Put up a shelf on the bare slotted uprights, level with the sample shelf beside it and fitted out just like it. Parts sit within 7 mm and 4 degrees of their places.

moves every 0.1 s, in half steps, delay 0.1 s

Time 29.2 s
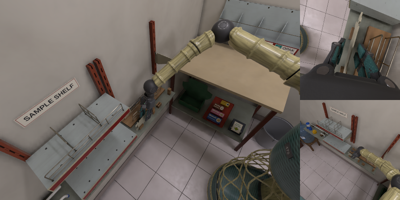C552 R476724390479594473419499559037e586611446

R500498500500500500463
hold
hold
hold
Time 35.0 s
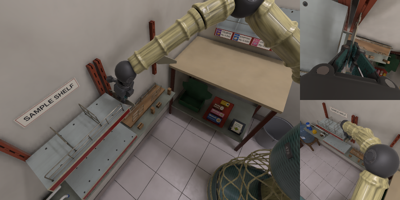C552 R452657377473594520559500581003e574555398

hold
hold
R493498504
R485498509
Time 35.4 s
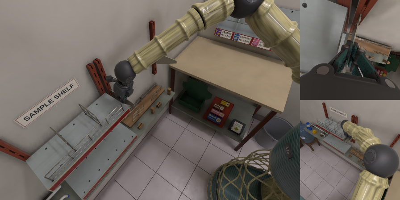C552 R451657377472594520559500581003e574556398

R488506511
R493512505
R496514503
R496516503
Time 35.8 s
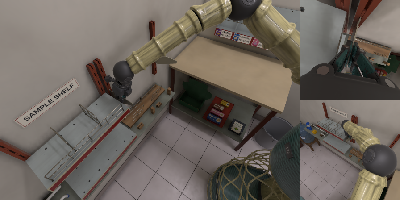C552 R449658379472594520559500581003e573557398

R496514503
hold
hold
R497502505500500500510
R497502505500498500506
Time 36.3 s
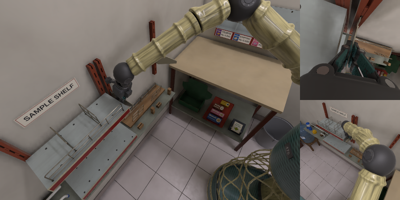C552 R449660379472594520559500581003e572558398

hold
R502502500500500500500
R504496497
R505484495e507494505
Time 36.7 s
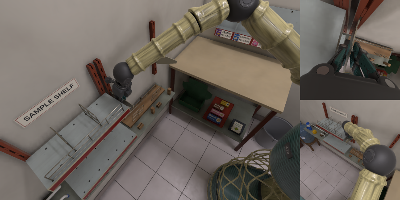C552 R449661379472594520559500581012e572559398

R511470494e513486506
R522450488498500500500e526470507
R531434480494500503500e537460511
R537442472487500505500e544464528
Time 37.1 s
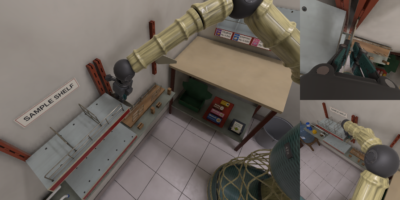C552 R451655378472594519559501581012e575555399

R543464469479498506500e548478546
R546484466471498508500e552490565
R550494464463498511500
R551498459462500512500
